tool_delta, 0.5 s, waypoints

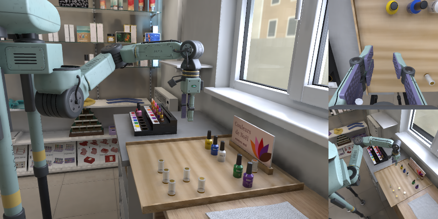R 99 256 899, 0 100 0, 22 0 -98, 35. Base. Camera 402, 1 25 97, 100 -2 0

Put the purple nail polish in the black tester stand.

R562697498499501500500 B500500500
